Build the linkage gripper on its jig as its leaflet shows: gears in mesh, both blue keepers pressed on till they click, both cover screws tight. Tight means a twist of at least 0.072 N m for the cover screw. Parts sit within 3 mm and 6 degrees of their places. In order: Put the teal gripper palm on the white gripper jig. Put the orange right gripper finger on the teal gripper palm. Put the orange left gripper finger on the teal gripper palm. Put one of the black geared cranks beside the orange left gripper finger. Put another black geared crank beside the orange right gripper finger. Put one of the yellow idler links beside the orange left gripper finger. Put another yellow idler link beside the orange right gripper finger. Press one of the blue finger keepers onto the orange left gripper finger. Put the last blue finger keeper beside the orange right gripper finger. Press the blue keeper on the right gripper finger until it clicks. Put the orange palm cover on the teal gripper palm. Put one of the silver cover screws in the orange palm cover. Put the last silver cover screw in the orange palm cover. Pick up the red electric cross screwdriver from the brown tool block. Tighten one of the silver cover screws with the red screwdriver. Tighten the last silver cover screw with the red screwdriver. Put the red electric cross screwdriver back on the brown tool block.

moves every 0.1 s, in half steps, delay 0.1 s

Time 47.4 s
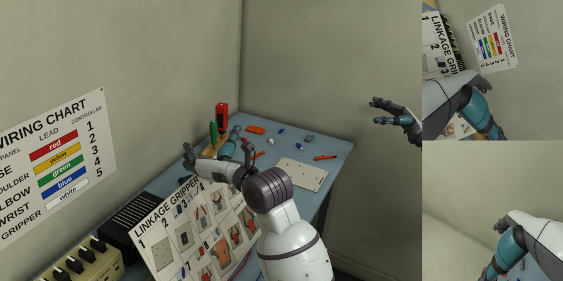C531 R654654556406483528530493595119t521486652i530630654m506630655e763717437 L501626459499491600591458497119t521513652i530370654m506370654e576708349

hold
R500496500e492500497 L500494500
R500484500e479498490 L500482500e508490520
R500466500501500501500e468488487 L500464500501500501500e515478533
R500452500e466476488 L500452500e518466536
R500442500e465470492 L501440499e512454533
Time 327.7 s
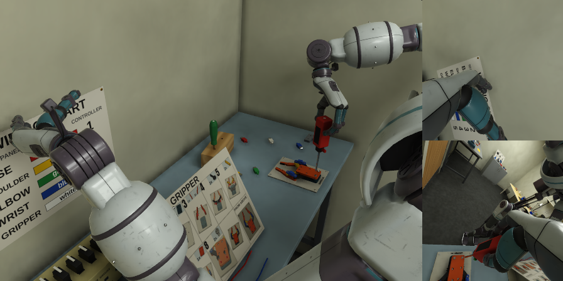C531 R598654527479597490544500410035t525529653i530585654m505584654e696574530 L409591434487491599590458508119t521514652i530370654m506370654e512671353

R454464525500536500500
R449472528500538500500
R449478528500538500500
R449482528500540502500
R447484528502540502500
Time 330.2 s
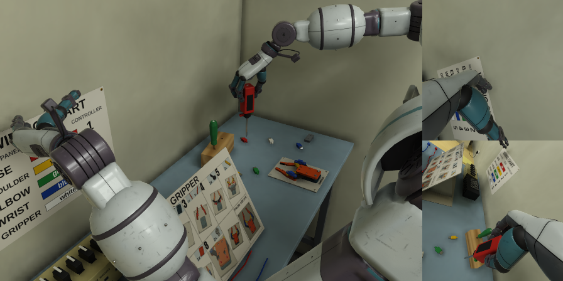C531 R533641563496597522405503467036t521529653i530584654m506585654e668568543 L409591434487491599590457508119t521514652i530370654m506370654e512671353

R447504528502538500500e451490512
R447506528502538500500e447490512
R445506530502540500500e443490511
R447510528502540500500e437492509
R452514527504536501500e439494508
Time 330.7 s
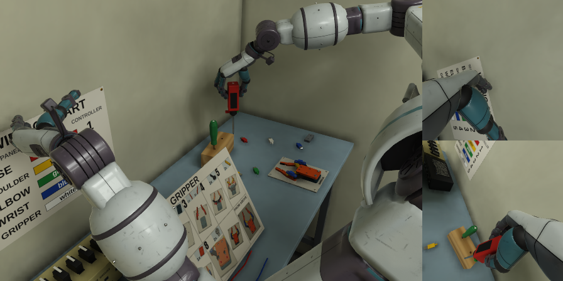C531 R520643571504598522400503502036t521529653i530584654m506585654e654565546 L409591434487491599590458508119t521514652i530370654m506370654e512671353

R456514524504532501500
R470518518502524500500
R482518511502514500500
R493512505
hold
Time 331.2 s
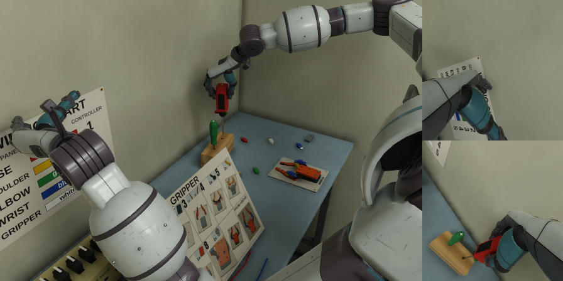C531 R511647576509597520404503526036t521529653i530584654m506585654e641565547 L409591434487491599590457508119t521514652i530370654m506370654e512671353

Rt502535489
hold
hold
hold
hold
hold
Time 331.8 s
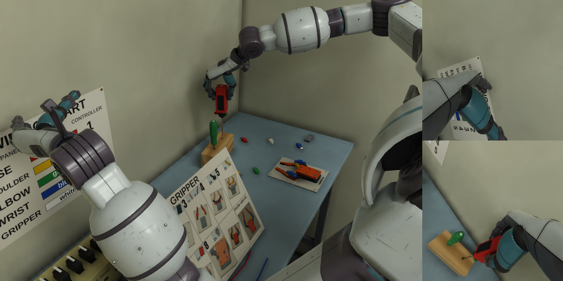C531 R510648576509597521404503527036t521529653i530584654m506585654e641565547 L409591434487491599590457508119t521514652i530370654m506370654e512671352

R503502495504514503500
R504506493505526505500
R504508493504520503500
R500508498502508500500
R500510500
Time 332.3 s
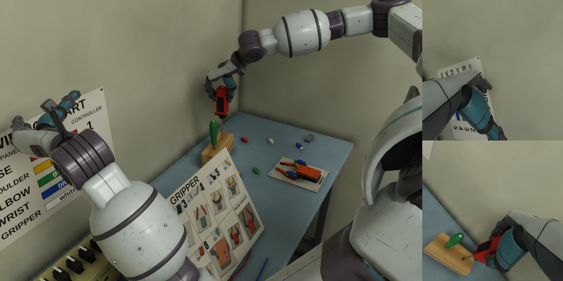C531 R511649575509597522408500538036t521529653i530584654m506585654e641566547 L409591434487491599590457508119t521514652i530370654m506370654e512671352

R500512500
R500512498
R500510498
R500506498
hold
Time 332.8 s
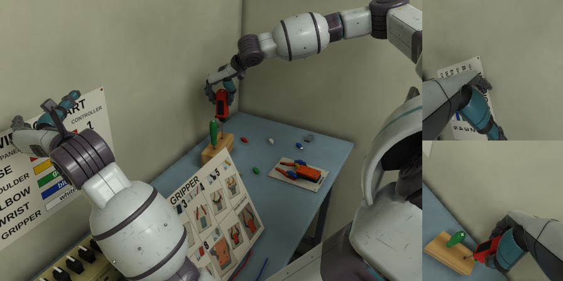C531 R511652576510597522408500539036t521529653i530584654m506585654e640567547 L409591434487491599590457508119t521514652i530370654m506370654e512671352

hold
R500506500
R500514500
R500524500e494502501
R500530498e494504501
R502544498t504535489m501485494e494510501
